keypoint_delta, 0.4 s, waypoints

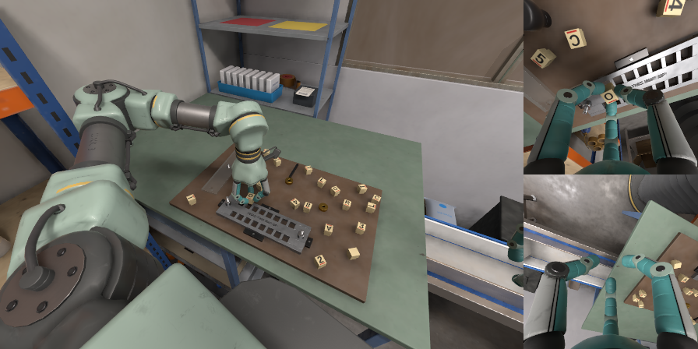R 445 351 138, 0 100 0, -82 0 57, 38, tips 0 -27 147, 23 14 147, -23 14 147. L -31 458 394, 1 100 1, 92 0 -39, 19, tips 0 14 146, 17 -9 147, -17 -9 147. Base. Head 38 43. Camera 1434, 0 69 73, 100 0 0

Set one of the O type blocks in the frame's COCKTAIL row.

R501501501503499497496499502i500500500m500500500 L493515498483501503513501495t500498499i494503497m506503497 B500500500
